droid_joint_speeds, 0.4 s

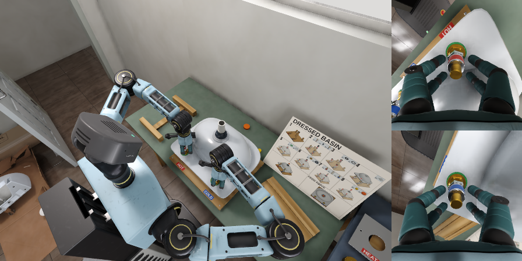R joints 86 48 -89 129 -93 90 -130, 351 -126 161, -1 0 -100, 86 51 0, 38, tips 19 -27 132, 19 27 131, -19 27 131, -19 -27 131. L joints 107 40 -109 126 -85 76 132, 356 101 161, 0 0 -100, 66 75 0, 39, tips 19 28 131, 19 -27 131, -19 -27 131, -19 27 131. Torso joints 668. Base. Camera 86 -344 1013, 35 47 -81, 73 -68 -7

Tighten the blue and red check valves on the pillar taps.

[0.00, -0.01, 0.00, -0.01, 0.01, 0.01, -0.17, 0.66, 0.000, 0.000, 0.000, 0.000, 0.000, 0.000, 0.000, 0.000, 0.000, 0.000, 0.000, 0.000, 0.01, 0.00, -0.01, -0.01, 0.00, 0.00, 0.17, 0.65, 0.000, 0.000, 0.000, 0.000, 0.000, 0.000, 0.000, 0.000, 0.000, 0.000, 0.000, 0.000, 0.000, 0.000, 0.000, 0.000]
